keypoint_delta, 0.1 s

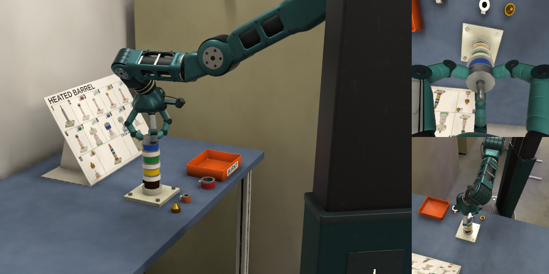R -156 483 1396, 0 100 0, -72 0 -69, 37, tips 0 -26 136, 24 14 136, -24 14 136. Base. Camera 652, 0 32 95, 100 0 0

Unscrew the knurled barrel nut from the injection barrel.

R500500499481500495518500505t500502498i495497497m505497497 B500500500
